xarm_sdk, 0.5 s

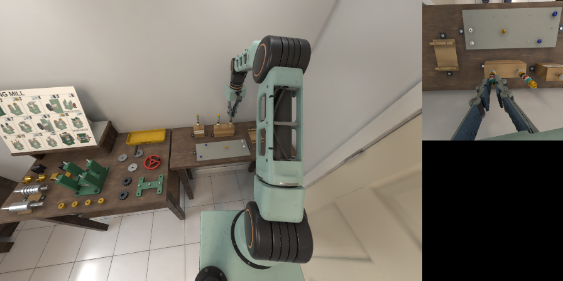R 638 -1 169, 1 0 -100, -34 94 0, 13. Base. Camera -5 134 733, 62 -1 -79, -2 -100 0
arm.set_servo_cartesian([637.8, -0.7, 168.7, 180.0, 0.4, -160.0])
arm.set_gripper_position(77)
base.move(0.0, 0.0, 0.0)

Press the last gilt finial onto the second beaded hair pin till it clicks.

arm.set_servo_cartesian([635.5, -1.7, 168.2, 180.0, 0.3, -160.0])
arm.set_gripper_position(170)
base.move(0.2, 0.0, 0.0)
